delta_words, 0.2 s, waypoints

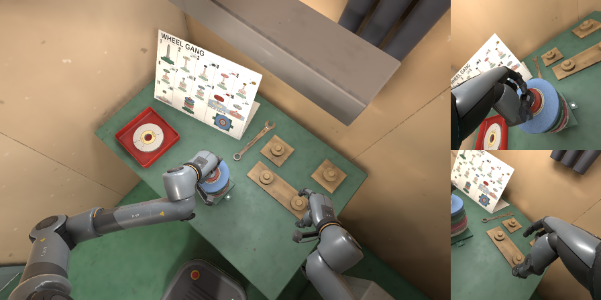R 211 848 119, -23 97 6, 28 1 96, 48, tips 17 2 124, 27 90 125, 6 44 75, -13 40 67. L -69 893 246, -2 100 0, -50 -1 -87, 5, tips 17 -31 107, 25 -61 108, 6 -44 72, -13 -41 63. Base. Camera 1076, -2 94 34, 100 2 0

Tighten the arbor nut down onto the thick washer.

R right 1 open 1t500500500i500500500m500500499r500499499 L right 2 cw 27 close 5t501492498i499507496m500500498r500500498 B500500500
